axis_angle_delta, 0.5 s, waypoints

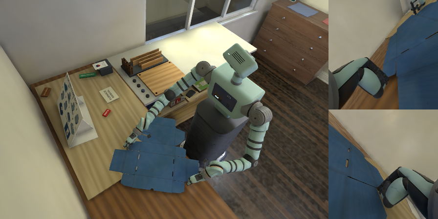R 739 -172 821, 50 11 -86, 84 18 51, 0, tips 18 37 67, 15 40 104, 5 37 62. L 551 250 839, 25 -6 -97, -94 22 -26, 0, tips 18 -37 68, 15 -40 105, 5 -36 62. Base. Camera 981 395 2050, -42 -45 -79, -80 60 9

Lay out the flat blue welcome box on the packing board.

right position: 0.0 -0.1 0.0; rotation: -0.49 0.58 -0.65 0.3; thumb: 0.0 0.0 0.1; index: 0.0 -0.3 -0.1; middle: 0.0 0.0 0.0
left position: 0.0 -0.3 -0.2; rotation: -0.05 0.48 -0.88 0.5; thumb: 0.1 -0.1 0.1; index: 0.0 0.1 0.0; middle: 0.0 0.0 0.0
base: 0.0 0.1 0.0
